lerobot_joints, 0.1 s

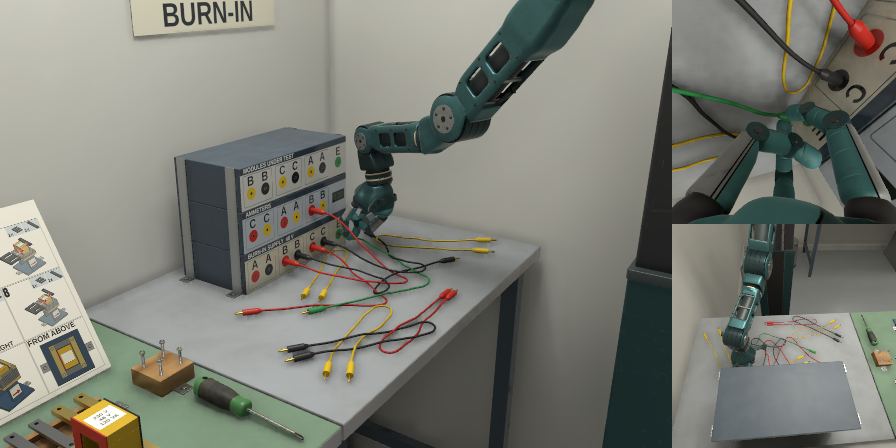R joints 18 35 45 -3 -90 -15, 578 -145 888, 47 -2 -88, 88 -4 48, 19, tips 0 30 106, 10 6 151, -10 6 151. Torso joints 836. Base. Camera -239 1079 1441, 55 -77 -34, -82 -58 -1
{"j1.pos": 17.6, "j2.pos": 34.5, "j3.pos": 44.6, "j4.pos": -3.1, "j5.pos": -90.3, "j6.pos": -14.6, "grip.pos": 13, "thumb_x.pos": 0.0, "thumb_y.pos": 29.6, "thumb_z.pos": 105.9, "index_x.pos": 10.2, "index_y.pos": 5.9, "index_z.pos": 150.8, "middle_x.pos": -10.3, "middle_y.pos": 5.9, "middle_z.pos": 150.6, "t1.pos": 835.6, "forward.pos": 0.0, "left.pos": 0.0, "turn_left.pos": 0.0}

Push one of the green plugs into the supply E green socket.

{"j1.pos": 17.6, "j2.pos": 35.3, "j3.pos": 43.0, "j4.pos": -3.1, "j5.pos": -89.6, "j6.pos": -14.5, "grip.pos": 13, "thumb_x.pos": 0.0, "thumb_y.pos": 29.5, "thumb_z.pos": 106.1, "index_x.pos": -10.8, "index_y.pos": -6.1, "index_z.pos": 134.8, "middle_x.pos": 10.7, "middle_y.pos": -6.0, "middle_z.pos": 134.7, "t1.pos": 835.6, "forward.pos": 0.2, "left.pos": 0.0, "turn_left.pos": 0.0}
